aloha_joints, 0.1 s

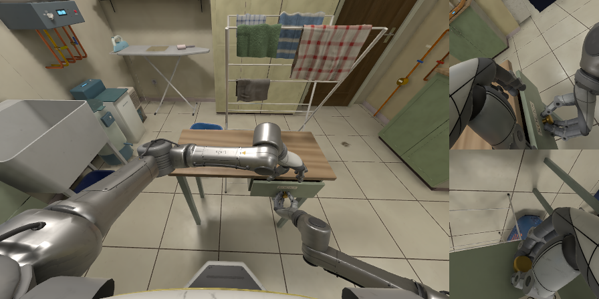R joints -3 55 -56 119 -30 -41 -51, 472 -278 714, 96 -22 -19, 0 65 -76, 13, tips 16 32 133, 25 63 135, 6 59 134, -11 55 129. L joints 64 13 -68 110 53 -68 21, 451 -221 891, 1 0 -100, -11 99 0, 100, tips 9 7 134, 25 -109 136, 7 -109 135, -12 -109 131. Torso joints 687. Base. Camera 133 -1 1386, 69 2 -73, 3 -100 0
[1.117, 0.219, -1.193, 1.928, 0.931, -1.189, 0.364, 0.96, 0.009, 0.007, 0.134, 0.025, -0.109, 0.136, 0.007, -0.109, 0.135, -0.012, -0.109, 0.131, -0.044, 0.961, -0.983, 2.074, -0.515, -0.722, -0.885, 0.13, 0.016, 0.032, 0.133, 0.025, 0.063, 0.135, 0.006, 0.059, 0.134, -0.011, 0.055, 0.129, 0.687, 0.000, 0.000, 0.000]

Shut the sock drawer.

[1.117, 0.220, -1.192, 1.928, 0.933, -1.188, 0.362, 0.96, 0.009, 0.007, 0.134, 0.025, -0.108, 0.136, 0.007, -0.109, 0.136, -0.012, -0.109, 0.131, -0.017, 0.954, -0.986, 2.064, -0.488, -0.726, -0.884, 0.00, 0.010, 0.069, 0.116, 0.021, 0.039, 0.123, 0.006, 0.054, 0.133, -0.011, 0.058, 0.131, 0.686, 0.000, 0.000, 0.000]
